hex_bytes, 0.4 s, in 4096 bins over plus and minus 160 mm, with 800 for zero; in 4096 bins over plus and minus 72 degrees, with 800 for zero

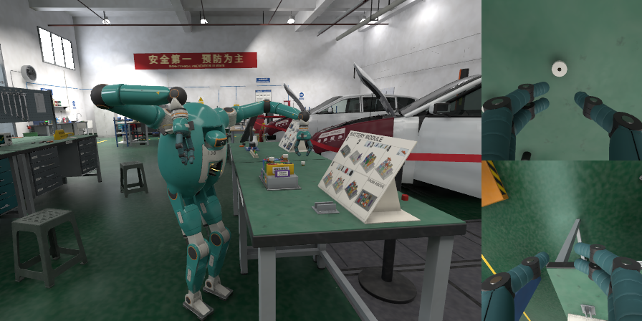R -200 172 921, 13 95 -29, 12 28 95, 31, tips 0 -25 146, 12 24 147, -12 24 147. L 394 293 1665, 0 100 -2, 91 -1 -42, 32, tips 0 25 145, 12 -24 147, -12 -24 147. Base. Camera 378, 0 19 98, 100 3 0

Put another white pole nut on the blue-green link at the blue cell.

800800800800800800C0880080080080080080080080080089281886C81480777EBFE800800800800800800800800800800800800
